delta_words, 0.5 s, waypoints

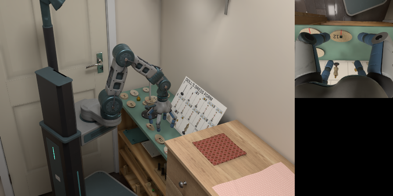R 87 1192 1757, 0 100 1, 30 0 95, 103, tips 0 -61 158, 61 0 157, 0 61 157, -61 0 157. Base. Camera 1300, 0 50 86, 100 0 0

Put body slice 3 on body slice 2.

R right 5 down 51 near 92 cw 3t500500500i500500500m500500500r499500500 B500500500
